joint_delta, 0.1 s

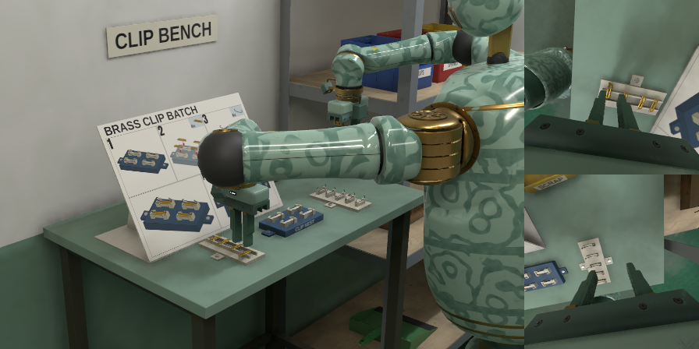R joints 114 35 -109 86 -108 97 -162, 561 -208 131, 0 -1 -100, 1 -100 1, 52. L joints 98 51 -100 106 114 -94 -6, 485 248 49, 0 -1 -100, 100 1 0, 20. Torso joints 271. Base. Camera -453 1203 661, 64 -69 -33, -73 -68 0

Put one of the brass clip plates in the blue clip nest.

L494507498512490506504500 B500500500
